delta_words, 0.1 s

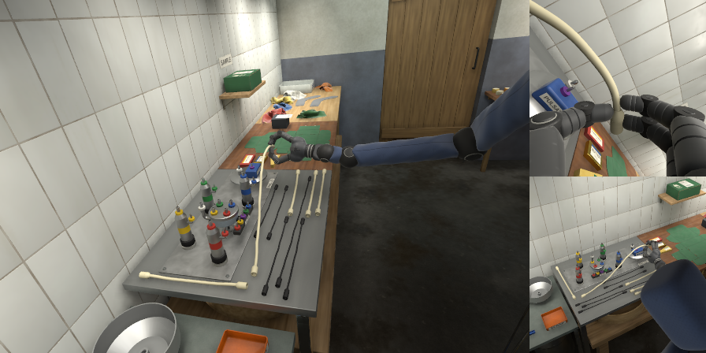R -37 503 1244, -90 -6 43, 26 -87 42, 9, tips 0 -17 158, 15 12 159, -15 16 161. Base. Camera 701, -5 47 88, 99 12 0

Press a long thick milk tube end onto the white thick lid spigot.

R left 18 up 5 away 1 tipnear 7 ccw 5 tipleft 8 close 9t500512494i500492495m500487494 B500500500
